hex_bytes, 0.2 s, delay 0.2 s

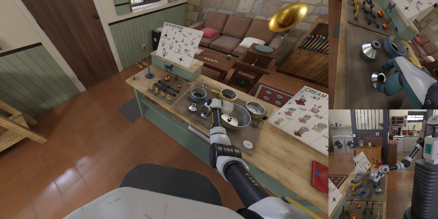R 315 697 509, 0 100 0, -17 0 98, 34, tips 15 22 124, 23 70 125, 6 71 126, -10 40 66, -22 39 59. Base. Camera 733, 0 79 62, 100 0 0

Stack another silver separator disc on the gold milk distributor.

800800800800800800DA28007D18018007D680180082A7F8800800800800800800800800800
